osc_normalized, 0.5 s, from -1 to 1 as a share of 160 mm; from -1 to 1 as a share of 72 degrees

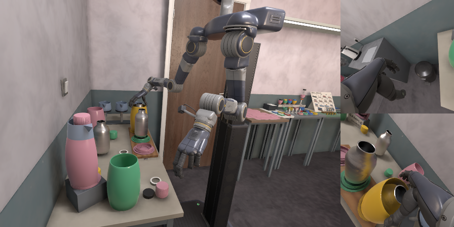R 383 -562 235, 6 -1 -100, 92 38 5, 96, tips 15 -24 116, 21 118 117, 4 118 118, -12 119 115, -28 113 96. L 339 419 291, -1 0 -100, -78 -63 1, 58, tips 15 -10 124, 24 -84 125, 6 -84 125, -10 -40 66, -21 -39 59. Base. Camera 554 906 635, -28 -92 -29, -96 27 8

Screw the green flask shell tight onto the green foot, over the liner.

[-0.009, 0.000, 0.003, 0.002, -0.002, 0.182, -1.00, 0.003, 0.154, 0.051, -0.003, -0.085, 0.033, 0.000, -0.049, 0.013, 0.000, -0.044, 0.024, 0.000, -0.017, 0.014, -0.001, -0.003, 0.002, 0.000, 0.000, 0.000, -0.23, 0.000, 0.000, 0.000, 0.000, 0.000, 0.000, 0.000, 0.000, 0.000, 0.000, 0.000, 0.000, 0.000, 0.000, 0.000, 0.000, 0.000, 0.000]
